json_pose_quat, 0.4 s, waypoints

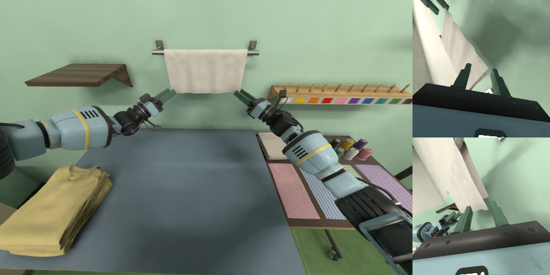R 728 -139 281, 64 71 30, 77 -59 -25, 42. L 733 151 282, 65 -70 28, 76 60 -26, 45. Base. Head 0 43. Camera 189 0 534, 73 0 -68, 0 -100 0
{"right": {"position": [0.728, -0.139, 0.281], "rotation": [0.421, -0.567, -0.166, -0.688], "gripper": 0.042}, "left": {"position": [0.733, 0.151, 0.282], "rotation": [0.683, 0.160, 0.577, -0.418], "gripper": 0.045}, "base": [0.000, 0.000, 0.000], "head": [0.001, 0.751]}

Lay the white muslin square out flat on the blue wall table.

{"right": {"position": [0.737, -0.125, 0.285]}, "left": {"position": [0.742, 0.137, 0.287], "rotation": [0.682, 0.161, 0.577, -0.419], "gripper": 0.044}}
